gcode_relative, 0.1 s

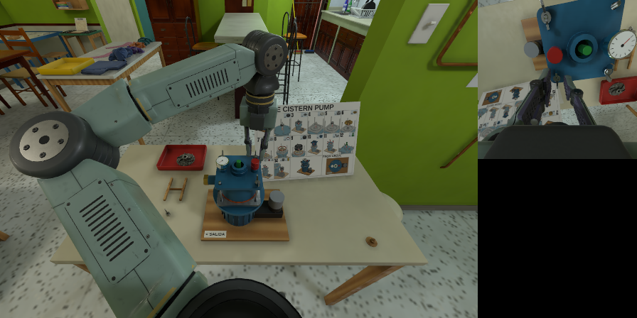R 636 -46 254, 0 0 -100, 16 99 0, 23. Base. Head 0 43. Camera 239 0 593, 73 0 -68, 0 -100 0

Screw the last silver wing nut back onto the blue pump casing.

G91 G1 X-0.9 Y4.3 Z14.9 A0.0 B0.0 C-1.9 S23.1
